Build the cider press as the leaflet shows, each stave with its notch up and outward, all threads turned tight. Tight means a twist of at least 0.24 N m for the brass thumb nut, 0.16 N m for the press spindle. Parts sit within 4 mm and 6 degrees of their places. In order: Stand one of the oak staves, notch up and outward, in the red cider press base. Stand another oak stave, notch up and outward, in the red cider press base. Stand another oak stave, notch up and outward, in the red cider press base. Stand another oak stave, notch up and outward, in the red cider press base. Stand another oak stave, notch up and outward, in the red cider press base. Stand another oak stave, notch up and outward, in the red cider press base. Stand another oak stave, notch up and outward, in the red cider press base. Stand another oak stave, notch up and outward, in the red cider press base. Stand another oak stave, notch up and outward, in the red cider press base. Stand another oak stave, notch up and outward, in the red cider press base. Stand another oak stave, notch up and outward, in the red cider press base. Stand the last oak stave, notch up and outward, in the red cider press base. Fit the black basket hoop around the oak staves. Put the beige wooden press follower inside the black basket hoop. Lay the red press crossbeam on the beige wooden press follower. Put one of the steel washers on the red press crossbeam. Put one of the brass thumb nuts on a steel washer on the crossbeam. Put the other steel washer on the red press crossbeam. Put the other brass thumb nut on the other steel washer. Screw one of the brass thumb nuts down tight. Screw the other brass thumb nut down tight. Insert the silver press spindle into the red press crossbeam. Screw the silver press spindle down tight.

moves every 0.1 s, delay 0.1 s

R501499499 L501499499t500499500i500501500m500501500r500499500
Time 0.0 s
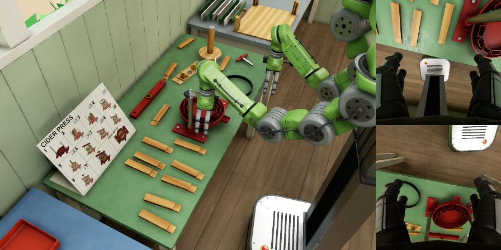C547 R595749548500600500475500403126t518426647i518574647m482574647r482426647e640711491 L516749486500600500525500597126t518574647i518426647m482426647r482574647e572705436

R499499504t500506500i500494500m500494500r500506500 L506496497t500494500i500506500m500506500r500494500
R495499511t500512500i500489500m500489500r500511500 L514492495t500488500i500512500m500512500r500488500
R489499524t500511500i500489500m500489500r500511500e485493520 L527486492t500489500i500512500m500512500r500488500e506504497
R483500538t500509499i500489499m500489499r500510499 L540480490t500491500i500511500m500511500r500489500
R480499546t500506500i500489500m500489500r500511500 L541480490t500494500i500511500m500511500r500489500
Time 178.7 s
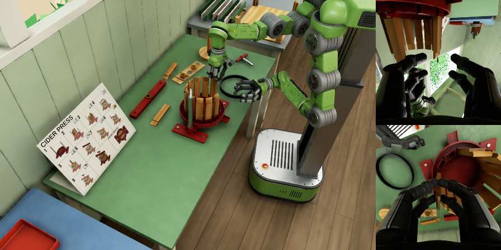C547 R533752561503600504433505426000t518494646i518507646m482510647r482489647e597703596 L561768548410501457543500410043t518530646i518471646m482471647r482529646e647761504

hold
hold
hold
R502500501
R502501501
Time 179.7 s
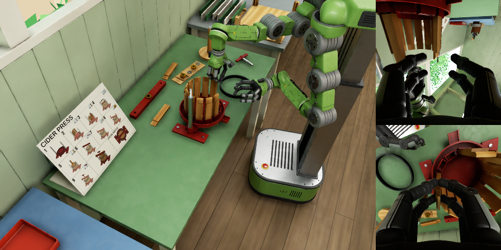C547 R533755561503600504433505426000t518494646i518507646m482510647r482489647e597705597 L561769548410501457543500410043t518530646i518471646m482471647r482529646e647761504

R501505501
hold
hold
hold
hold
R502502500
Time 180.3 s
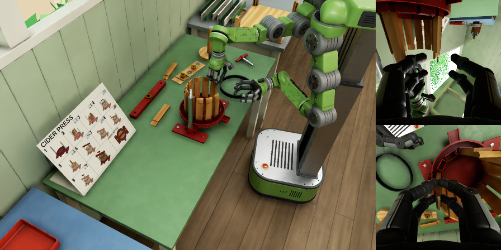C547 R533757561503600504433505426000t518494646i518507646m482510647r482489647e598707597 L561769548410501457543500410043t518530646i518471646m482471647r482529646e647761504

R502505500
R502509501
R501510501
R501509501
R501504501
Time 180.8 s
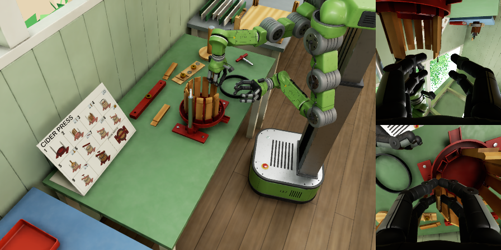C547 R533761561503600504433505426000t518494646i518507646m482510647r482489647e598710597 L561769548410501457543500410043t518530646i518471646m482471647r482529646e647761504

Rt500499499i500500499m500496498r500503498
R501497501t500492500i500507500m500503499r500497499
R501493500t500489501i500511501m500508500r500493500
R501487500t500490501m500509500r500492500
R502475501m500507500
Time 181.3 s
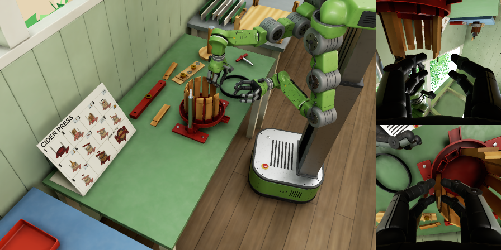C547 R533760561503600504433505426013t518485647i518514646m482514647r482485646e598710597 L561769548410501457543500410043t518530646i518471646m482471647r482529646e647761504

R501462501499500501500m500503500r500498500
R501453501498500502500t500494500i500506500m500506500r500495500
R502450501498500502500t500489500i500511500m500511500r500490500
R502460501498500501500i500511500r500490500
R501473501498500501500
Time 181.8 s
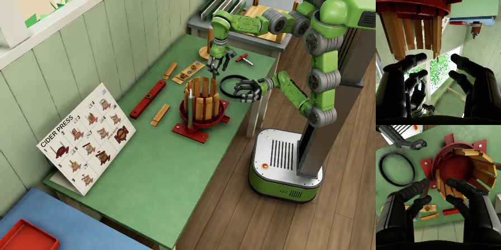C547 R533739561500600501433501426033t518475647i518524647m482525647r482476646e598699597 L561769548410501457543500410043t518530646i518471646m482471647r482529646e647761504

R501487501
R501495501t500499500
Rr500499500
hold
B500501501
B504502509
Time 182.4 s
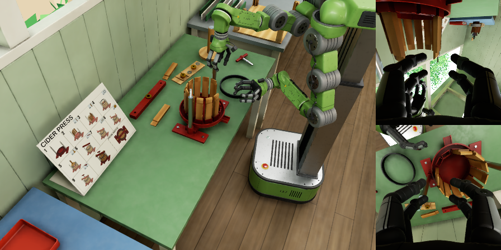C547 R533734561499600500433500426043t518471647i518529647m482529647r482471646e598694598 L561769548410501457543500410043t518530646i518471646m482471647r482529646e647761504

B512504523
B520506539
B526509553
B531511563
B533512568
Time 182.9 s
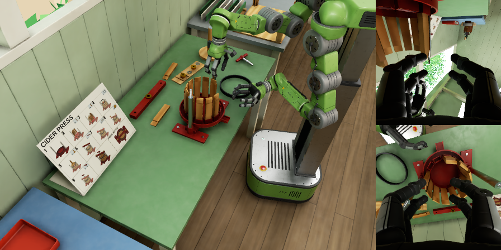C547 R529734547499600500441499419043t518471647i518529647m482529647r482471646e589694589 L558768536415500448552500415043t518530646i518471646m482471647r482529646e648761502

B533512568
B531511565
B528510558
B522508546
B515505531
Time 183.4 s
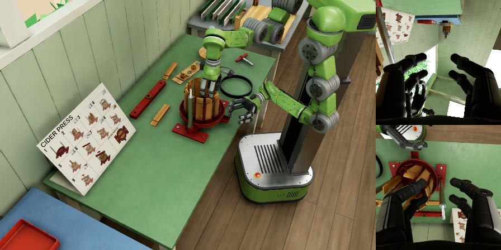C547 R522734511499600500462500407043t518471647i518529647m482529647r482471646e571694568 L553769508430501429571500430043t518530646i518471646m482471647r482529646e649761497

B507502514
hold
hold
hold
hold
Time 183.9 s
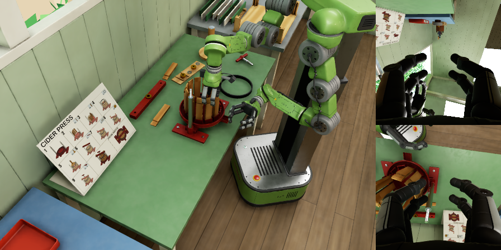C547 R522734503499600500468500405043t518471647i518529647m482529647r482471646e567694562 L553768502434500425575500434043t518530646i518471646m482471647r482529646e649761496

hold
R497500510500497500500
R494499523501493500500e499504514
R489500540502488500500e498506521
R484501553502484500500e497507529
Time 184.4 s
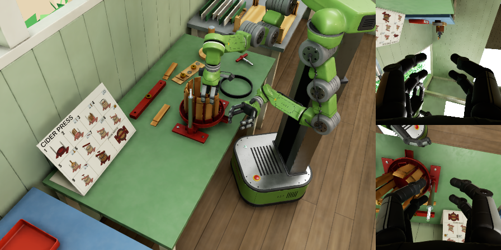C547 R521734507499600500472500404043t518471647i518529647m482529647r482471646e567695565 L553769501434501425575500434043t518530646i518471646m482471647r482529646e649762496

R481505561502481499500e497508534 L501499502
R479510564503480499500e498508534
R478515564503480498500e499510533
R479518564503480498500e498515531 Le499501500
R479522564502481498500e497520530 Le500500500
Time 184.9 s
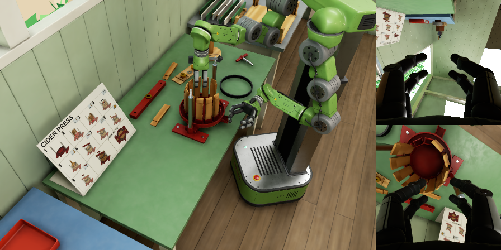C547 R510738538500600503506503400043t518471647i518529647m482529647r482470646e567700582 L553769502434501425575500434043t518530646i518471646m482471647r482529646e649761496

R480524563502481498500
R480525562501481499500
R480525561501481499500
R480526561501482499500e495519524 Le501500500
R480525560500483499500
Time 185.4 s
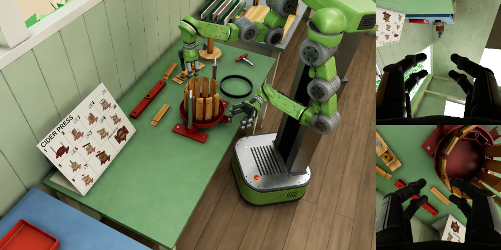C547 R499751571501600505541504409043t518471647i518529647m482529647r482470646e566710598 L553769502434501425575500434043t518530646i518471646m482471647r482529646e649761496

R481526559499483499500
R481525557499483499500
R482526557500483500500
R482527557500484500500
R482530557499484501500
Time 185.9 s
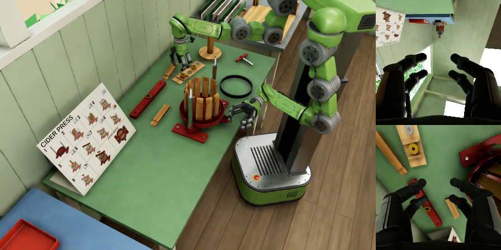C547 R488766603503600504568501426043t518471647i518529647m482529647r482470646e561718611 L553769502434501425575500434043t518530646i518471646m482471647r482529646e649761496

R481533556499484501500
R481536555499485501500
R482537553499485502500e484506523
R484538550499486502500
R485536545499488502500
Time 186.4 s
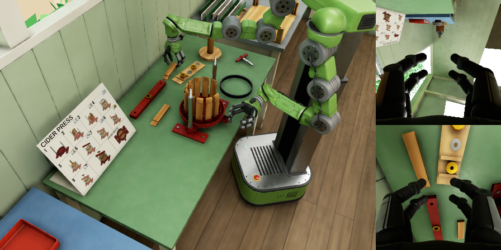C547 R478784633502600501586499449043t518471647i518529647m482529647r482470646e553722624 L553769502434501425575500434043t518530646i518471646m482471647r482529646e649761496

R489528534499491502500e487510517 Le499500501
R493517521500494502500
R497507509
R499501502
R501499499
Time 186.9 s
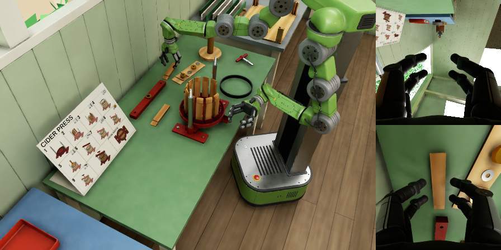C547 R472797649501600500593499462043t518471647i518529647m482529647r482470646e547725632 L553768502434500425575500434043t518530646i518471646m482471647r482529646e649761496

hold
R501500499
R501504500
R501510500
R502515500
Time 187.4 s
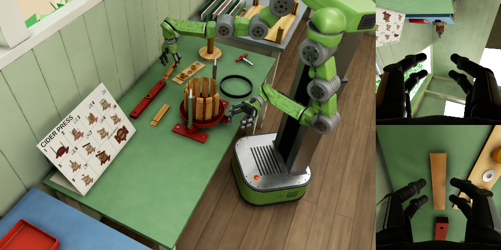C547 R472798649500600500593500462043t518471647i518529647m482529647r482470646e547725632 L553768502434500425575500434043t518530646i518471646m482471647r482529646e649761496

R502518499t500503500i500497500m500497500r500502500
R502515499t500505500i500495500m500495500r500505500
R502509500t500505500i500495500m500495500
R501504500t500505500i500495500m500495500r500505500
Rt500505500i500495500m500495500r500505500
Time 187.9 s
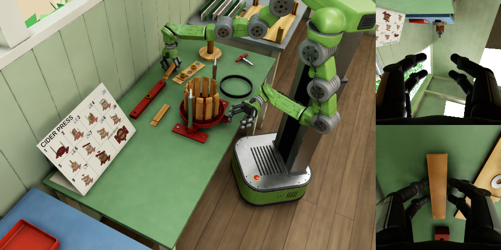C547 R473806649500600500593500462035t518475647i518526647m482525647r482474646e546728632 L553768502434501425575500434043t518530646i518471646m482471647r482529646e649761496

R501500499t500501500i500499500m500499500r500501500
Rt500504499i500494498m500494498r500505499
Rt500507497i500489496m500489496r500510497
Rt500510497i500487496m500487496r500513496
R501499500t500509497
hold
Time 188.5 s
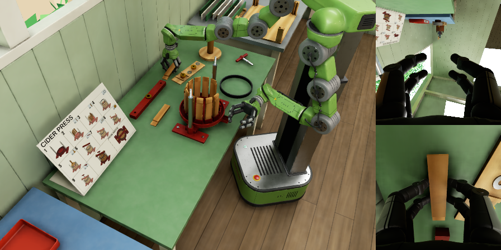C547 R473807649500600500593500462027t518479646i518522646m482521646r482478646e546728632 L553768502434500425575500434043t518530646i518471646m482471647r482529646e649761496

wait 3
R501498499
hold
hold
R501499499
hold
R501497499
R501490500
R501481500
R501468500
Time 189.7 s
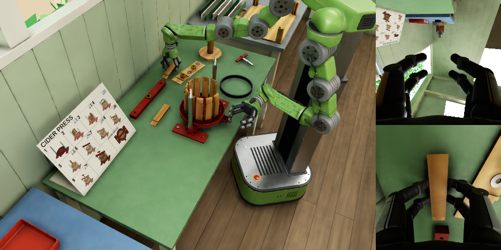C547 R473804649500600500593500462027t518479646i518522646m482521646r482478646e547728632 L553768502434500425575500434043t518530646i518471646m482471647r482529646e649761496

R501459499
R501463499
R501475499
R501487500
hold
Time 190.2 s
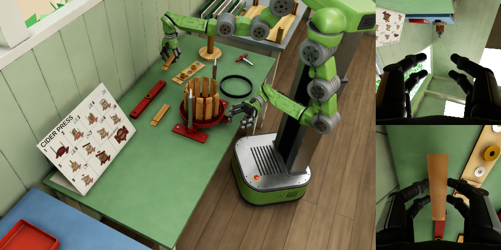C547 R473788649500600500593500462027t518479646i518522646m482521646r482478646e548723631 L553768502434500425575500434043t518530646i518471646m482471647r482529646e649761496

hold
hold
B499500500
B491500500
B477501500
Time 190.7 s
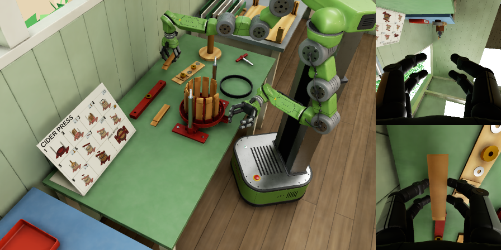C547 R473788649500600500593500462027t518479646i518522646m482521646r482478646e548723631 L553769502434501425575500434043t518530646i518471646m482471647r482529646e650761496

B462502499
B451503499
B445503499
B446503500
B454502499
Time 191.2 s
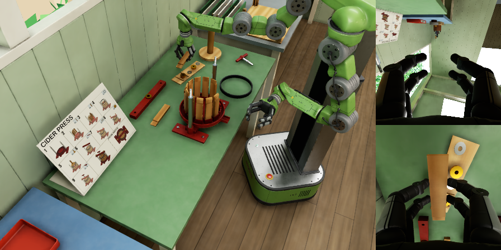C547 R497787652500600500592500462027t518479646i518522646m482521646r482478646e569723634 L577768505434500425575500434043t518530646i518471646m482471647r482529646e670761497

B466501499
B481501500
hold
hold
hold
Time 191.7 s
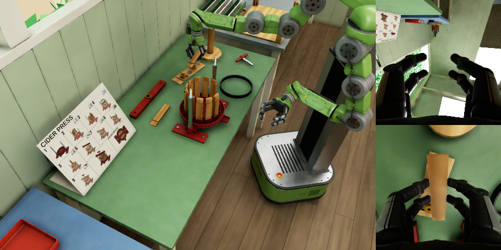C547 R510788653500600500592500462027t518479646i518522646m482521646r482478646e584723635 L589768506434500425575500434043t518530646i518471646m482471647r482529646e686761500

hold
hold
hold
hold
hold
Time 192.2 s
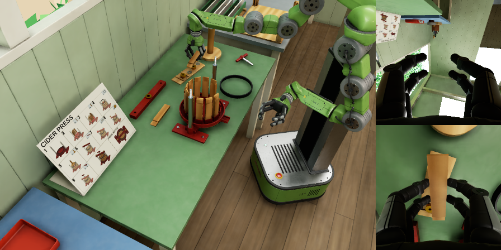C547 R509788653500600500592500462027t518479646i518522646m482521646r482478646e584723635 L589768506434500425575500434043t518530646i518471646m482471647r482529646e685761499

hold
hold
R504495492503504504500
R508490484507509508500
R514487475510515513500
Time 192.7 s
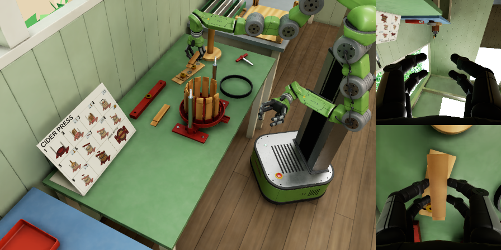C547 R509787651496600503591505458027t518479646i518522646m482521646r482478646e586724634 L588769506434500425575500434043t518530646i518471646m482471647r482529646e685761500

R517486469513520518500
R521491469514524523500
R524497474514527528500
R526504479512529531500
R526508483510529533500
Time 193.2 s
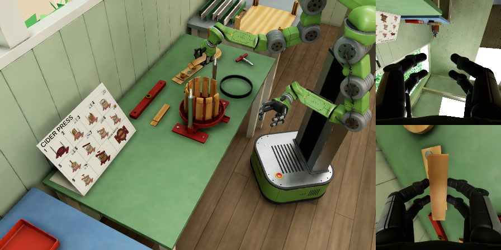C547 R519782638465587535555549433027t518479646i518522646m482521646r482478646e613741621 L588768506434500425575500434043t518530646i518471646m482471647r482529646e685761500

R529506483506528535500
R533500481503526536500
R542495481499522538500
R550493482495516541500
R557497488491510543500
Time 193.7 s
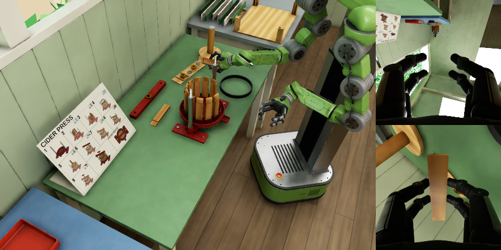C547 R537782628441552561480564426027t518479646i518522646m482521646r482478646e641754620 L588769506434501425575500434043t518530646i518471646m482471647r482529646e685761500

R561501494489505544500
R562504500487500542500
R559506503487496539500
R547507504489494532500 L497499505499500496500t500494500i500505500m500506500r500494500
R532506504493494523500 L492498513497501489500t500489500i500511500m500511500r500489500
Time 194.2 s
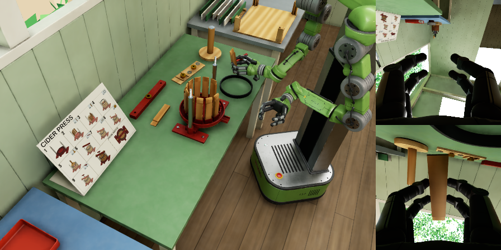C547 R568781626418512556446515417027t518479646i518522646m482521646r482478646e667754645 L589768506434501425575499434042t518529646i518471646m482471647r482529646e685761500

R518504503496497513500 L485495526495502479500t500497499i500504499m500505499r500495499
L477493539492503467500t500494498i500510497m500510497r500490497
R501501500500500501500 L471491548491506460500t500497500i500502500m500503500r500497500
L468490553490510456500t500499500i500500501m500501500r500499500
L468490554490514455500t500497500i500504500m500504500r500496500
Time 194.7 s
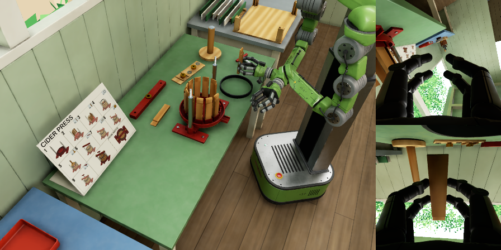C547 R574782627414501551449501414027t518479646i518522646m482521646r482478646e666753655 L578766525436527428558455432023t518520646i518481645m482482645r482519645e671767512

L469490554490517456500t500501501i500499501m500499501r500502501
L469490553491521457500t500498499i500503499m500504499r500497499
L469490553493524458500t500500501i500500501m500499501r500501501
L477491545496522465500t500498499i500503499m500503499r500497499
L488493533498518476500t500495499i500507498m500507498r500493498
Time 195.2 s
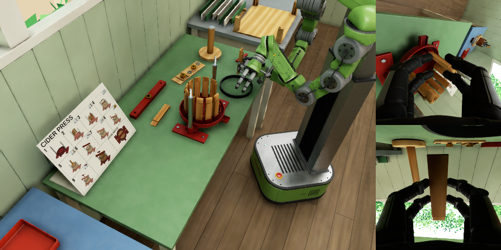C547 R574782627414501551449501414027t518479646i518522646m482521646r482478646e666753655 L561762555449563441483426436021t518519646i518482646m482483646r482518646e643762542

L495495524499515483500t500499500i500501500m500501500r500499500
L498496522499514484500t500497499i500504499m500504499r500496499
L498496524499514484500t500503501i500496502m500494502r500505502
L502494534499520480500
L507492546500527475500
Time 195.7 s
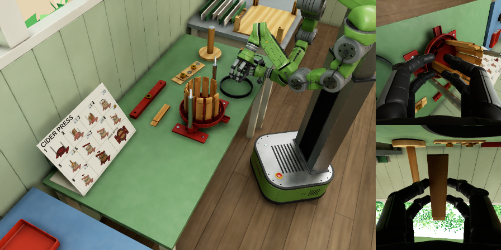C547 R574782627414501551449501414027t518479646i518522646m482521646r482478646e666753655 L558760570458577452442437448016t518517645i518485646m482485646r482515645e633750551

L511491553502532472500t500501501
Re500501500 L512491557504535472500e487450518
Re500502500 L512490558506538474500i500499500e486454518
L511491558508540476500
L511492557510539479500
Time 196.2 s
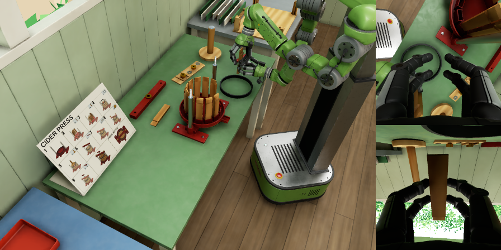C547 R574782627414501551449501414027t518479646i518522646m482521646r482478646e666753655 L564756601480595476402479499020t518519647i518482647m482481647r482518646e627723560

L510492554512538481500
L508493544511531486500
L506495530509521491500
L504497515506512496500
L502498505
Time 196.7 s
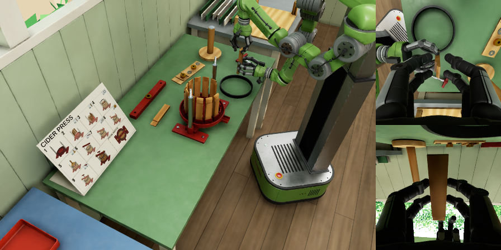C547 R574782627414501551449501414027t518479646i518522646m482521646r482478646e666753655 L569753624500600498413501549021t518519647i518481647m482481647r482518646e618714570

hold
hold
hold
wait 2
L501500497
hold
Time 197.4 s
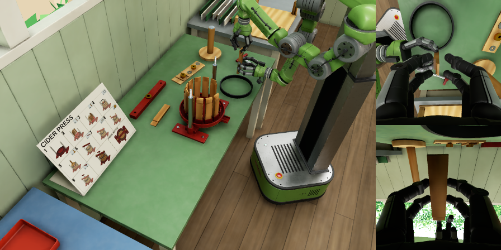C547 R574782627414501551449501414027t518479646i518522646m482521646r482478646e666753655 L569753625500600499414500551021t518519647i518481647m482481647r482518646e618714571

hold
hold
L502504500
L502509500
L502513500500500499500e501505501
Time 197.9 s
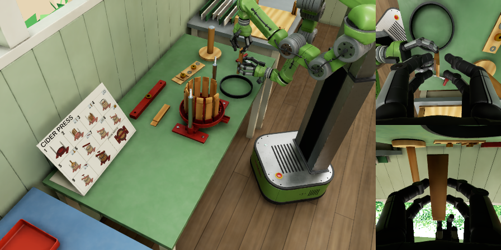C547 R574782627414501551449501414027t518479646i518522646m482521646r482478646e666753655 L569755625500600499414500551021t518519647i518481647m482481647r482518646e618715570

L502514501t500497500i500503500m500503500r500498500e501504501
L502510500t500495500i500505500m500505500r500495500e501504500
L502506499t500495500
Lt500495500i500505500m500505500r500495500
Lt500495500i500505500m500505500r500495500
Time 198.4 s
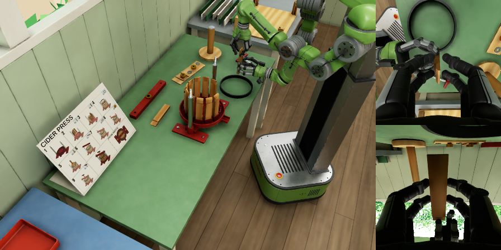C547 R574782627414501551449501414027t518479646i518522646m482521646r482478646e666753655 L569760625501600499414501551012t518514647i518486647m482486647r482514646e619717570

Lt500495500i500505500m500505500r500495500
Lt500495500i500505500m500505500r500495500
Lt500495500i500505500m500501500r500499500
Rt500506498i500491498m500492498r500509497 Lt500496500i500505500
Rt500502499i500497499m500497499r500503499 Lt500498499i500503499m500505498r500495498
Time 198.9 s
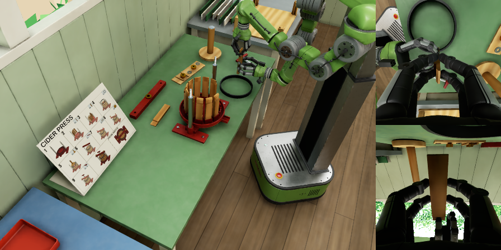C547 R574782627414501551449501414027t518479646i518522646m482521646r482478646e666753655 L569760625501600499414501551000t518506647i518492647m482489647r482511647e619718570

R501498499t500499500i500501500m500501500r500499500 L501498499t500495497i500508496m500511496r500490496
Rt500499500i500501500m500501500r500499500 Lt500498498i500504497m500507497r500493497
Rt500498500i500502500m500502500r500498500 Lr500494498
Rt500498500i500502500m500502500r500498500
Rt500494500i500505500m500505500r500495500
Rm500505500
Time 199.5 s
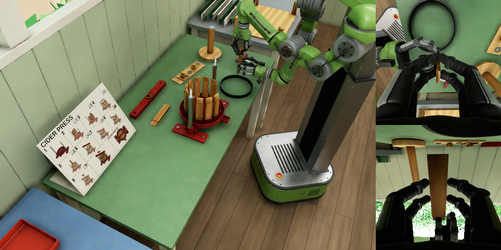C547 R574782627414501551449501414033t518476646i518524646m482524646r482476646e666753655 L569760625501600499414501551000t518506646i518493646m482490647r482510647e619717570

hold
Ri500502500r500498500
Rm500501500 L502499499
hold
hold
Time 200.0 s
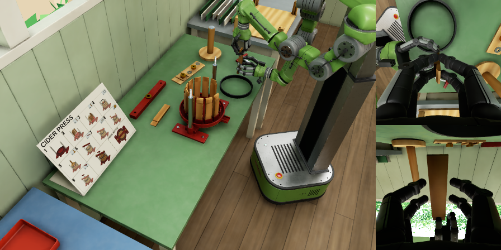C547 R574782627414501551449501414042t518471646i518529647m482529647r482471646e666753655 L569760625501600499414501551000t518506646i518493646m482490647r482510647e619717570

hold
R506500496
R513499492
R520499487
R525499484 L500498498
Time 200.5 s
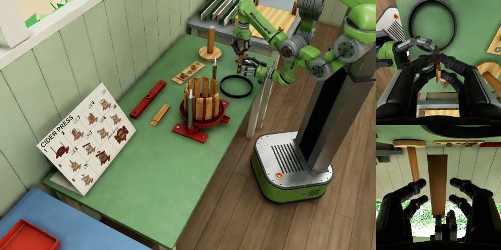C547 R576782626414501551449501414042t518471646i518529647m482529647r482471646e663753657 L569760625501600499414501551000t518506646i518493646m482490647r482510647e619717570

R523500486 L498497490500497500500
R516500490 L494496479500493500500
R509499494e492502498 L488493462500488500500e500496478
Re497501498 L484490448500484501500
L481488440500482501500
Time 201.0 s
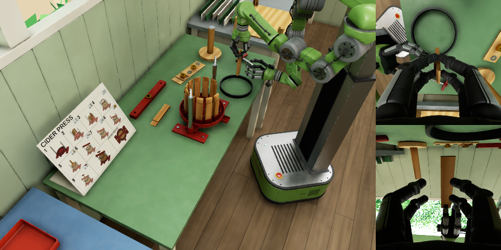C547 R585782620414501551449501414043t518471646i518529647m482529647r482471646e651753659 L566758616501600500409501542000t518506646i518493646m482490647r482510647e619717564

L479488437499480500500
L478488435499479500500
L478488436499480500500
L477489436499480500500
L475491438499480501500
